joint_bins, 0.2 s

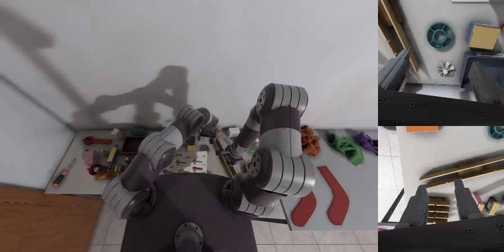R joints 13 11 50 122 -1 -4 63, 264 -235 1000, 1 0 -100, 97 26 1, 42. L joints -40 66 17 60 0 38 33, 444 -127 924, -1 1 -100, 11 99 1, 94. Torso joints 871. Base. Head 0 56. Camera 14 -2 1734, 56 0 -83, 0 -100 0

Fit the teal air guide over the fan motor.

128 128 128 128 128 128 128 114 127 146 127 115 128 122 131 255 128 128 128 128 128 128
